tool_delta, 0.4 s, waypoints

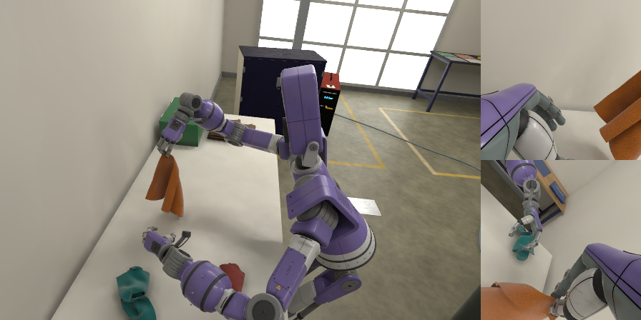R -230 644 1003, -36 93 0, -21 -8 -98, 0, tips 15 36 125, 21 52 126, 2 49 125, -12 46 122. L -204 833 765, 7 54 84, 98 12 -16, 50, tips 15 -14 124, 21 -79 125, 4 -80 125, -13 -80 122. Base. Camera 991, 5 54 84, 100 -9 0

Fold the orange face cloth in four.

R490501438498493486500t505539479i498475489m503492495r500501500 L500497496504520486501t500500500i500500500r500500500 B500500500
